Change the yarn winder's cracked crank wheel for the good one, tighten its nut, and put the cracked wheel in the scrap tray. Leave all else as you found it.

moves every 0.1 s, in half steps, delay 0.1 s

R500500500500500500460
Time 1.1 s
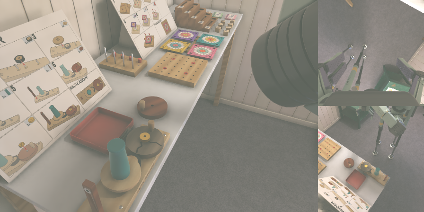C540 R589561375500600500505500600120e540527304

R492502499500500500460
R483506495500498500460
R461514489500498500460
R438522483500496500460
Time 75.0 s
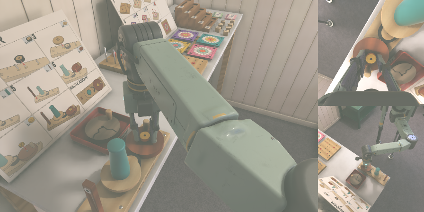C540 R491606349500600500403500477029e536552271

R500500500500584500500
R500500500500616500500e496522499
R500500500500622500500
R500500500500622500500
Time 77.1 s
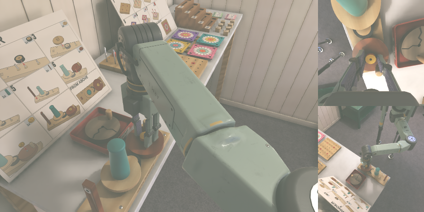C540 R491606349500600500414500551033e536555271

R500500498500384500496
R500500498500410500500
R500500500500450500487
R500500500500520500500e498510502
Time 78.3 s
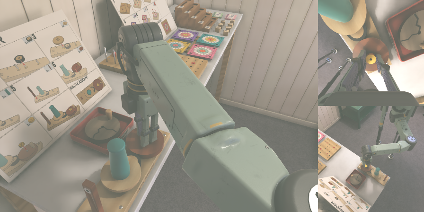C540 R491606349500600500443500582025e536556271

R500500500500418500506
R500500500500384500500
R500500500500378500500
R500500500500378500500
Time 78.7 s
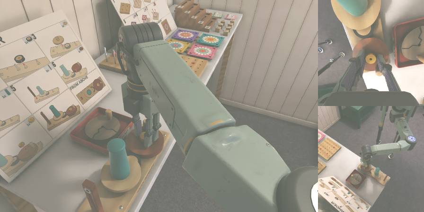C540 R491606349500600500414500552032e536555272

R500500498500382500497e503494496
R500500498500410500500
R500500500500452500488
R500500500500520500500
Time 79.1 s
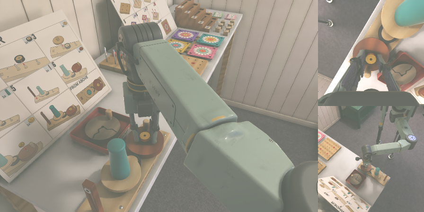C540 R491606349500600500403500476029e536553271

R500500502500582500500
R500500502500618500500
R500500502500624500500
R500500500500622498490
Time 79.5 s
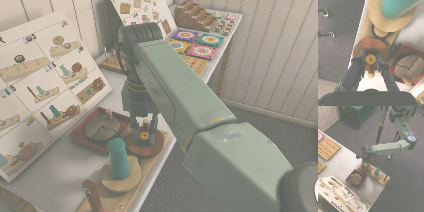C540 R491606349500600500402500518025e536554272

R500500500500616498500
R502500500500588500500
R502500500500548500510
R500500500500480500500
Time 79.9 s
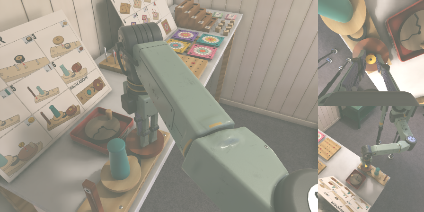C540 R491606349500600500443500582025e536556271

R500500500500416498507
R500500500500386500500
R500500500500376500500
R500498500500376500500e502492498
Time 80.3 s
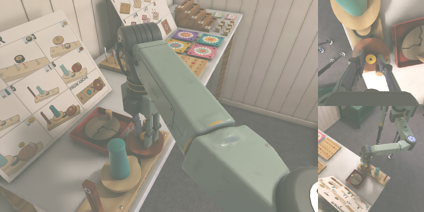C540 R491606349500600500415500553032e536555272

R500500498500384500497
R500500500500408500500
R500500500500450500488
R500500500500520500500
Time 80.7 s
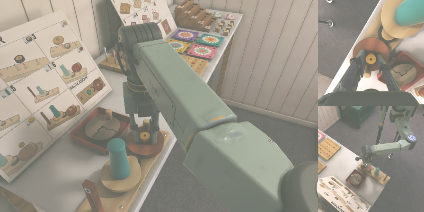C540 R491606349500600500403500476029e536553271

R500500500500584500500
R500500500500616500500
R500500500500620500500
R500500500500620500500
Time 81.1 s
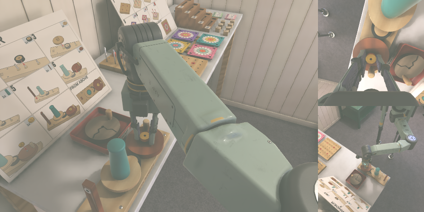C540 R491606349500600500402500518025e536554272

R500500500500618500500
R500500500500590500490
R500500500500560500500
R500500500500526500500
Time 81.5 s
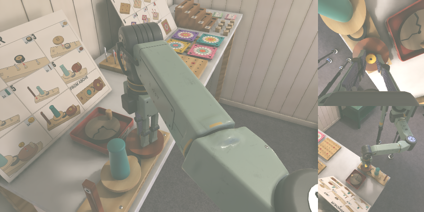C540 R491606349500600500444500583025e536556272

hold
R500500500500502500500
hold
hold
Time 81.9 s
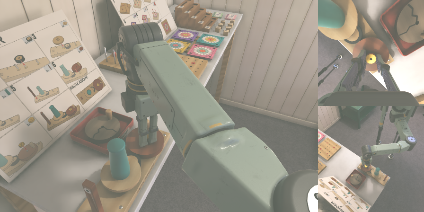C540 R491606349500600500454500589025e536557272

hold
R498500500500452500510
R498500500500402500507
R500500500500380500500
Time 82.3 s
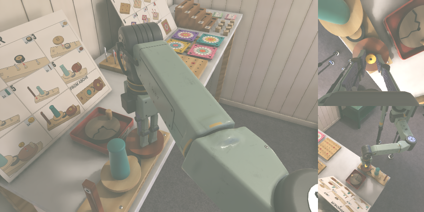C540 R490606349500600500435500576028e536556272

R500500500500380500500e503496496
R500500500500380500500
R500500500500382500497
R500500500500408500500
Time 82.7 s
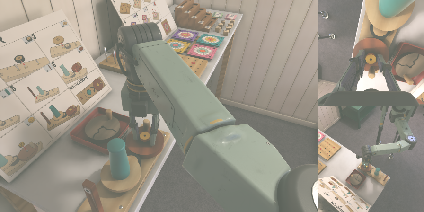C540 R491606349500600500400500500031e536555272

R500500498500450500488
R500500500500522500500
R500500500500584500500
R500500500500616500500
